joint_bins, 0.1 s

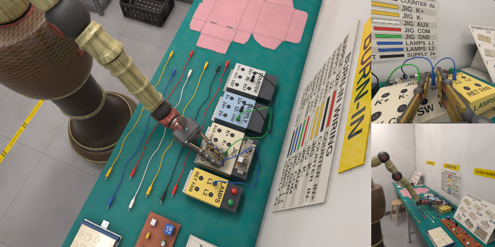R joints 22 64 76 12 -164 62 -8, 764 -370 79, 81 -59 -2, -59 -81 2, 19. Torso joints 401. Base. Camera 711 -588 895, -8 38 -92, 99 11 -5

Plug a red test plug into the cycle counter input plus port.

127 118 139 129 129 130 128 37 128 128 128 128
